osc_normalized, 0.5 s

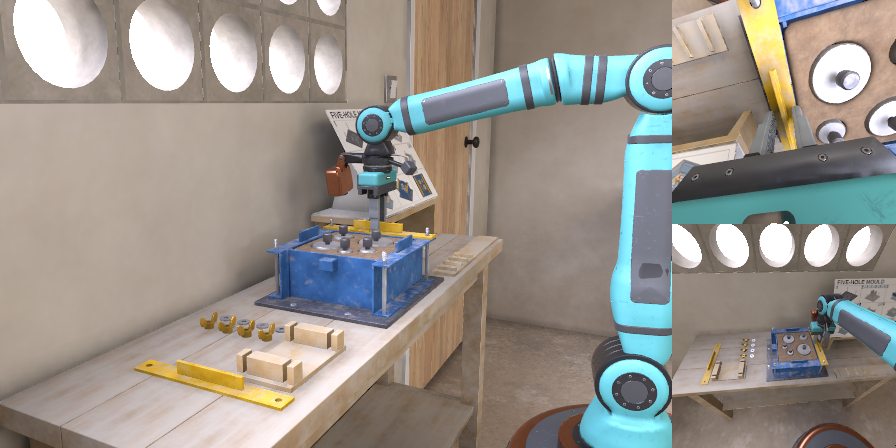R 602 -26 120, 0 0 -100, 19 98 0, 24. Camera 304 1252 385, 29 -94 -20, -96 -30 -1

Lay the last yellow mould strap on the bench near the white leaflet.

[-0.001, 0.005, -0.002, 0.000, 0.000, 0.000, 1.00]
